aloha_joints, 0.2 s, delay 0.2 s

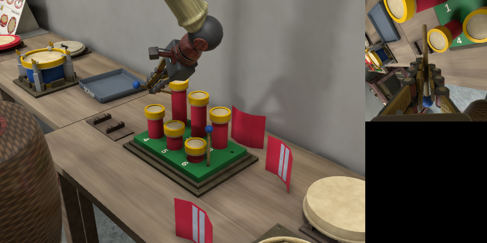R joints 13 20 43 84 46 64 -32, 537 69 226, -14 69 -71, -28 -72 -64, 7. Torso joints 407. Base. Camera 12 -890 732, 47 73 -50, 83 -55 -2
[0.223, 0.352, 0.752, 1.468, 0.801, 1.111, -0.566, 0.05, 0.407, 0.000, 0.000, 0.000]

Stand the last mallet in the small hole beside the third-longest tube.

[0.324, 0.423, 0.696, 1.427, 0.840, 1.226, -0.335, 0.00, 0.407, 0.000, 0.000, 0.000]
